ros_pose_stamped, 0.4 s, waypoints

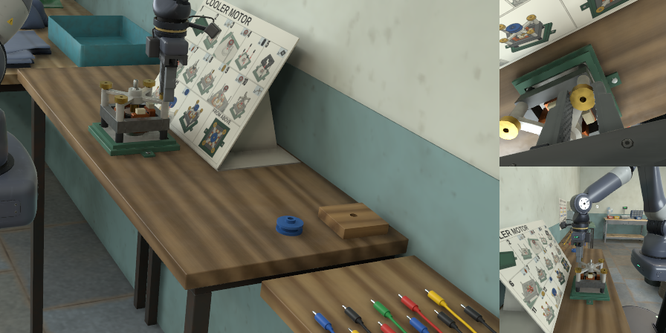R 489 198 937, 0 0 -100, -13 -99 0, 25. Camera -128 -1303 1442, 45 81 -37, 89 -44 10
pose: {position: {x: 0.4892, y: 0.1978, z: 0.9374}, orientation: {x: 0.998, y: -0.065, z: 0.001, w: 0.001}}
gripper: {position: 0.0251}

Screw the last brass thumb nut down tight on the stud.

pose: {position: {x: 0.4883, y: 0.1980, z: 0.9376}, orientation: {x: 0.869, y: -0.495, z: -0.002, w: 0.000}}
gripper: {position: 0.0000}
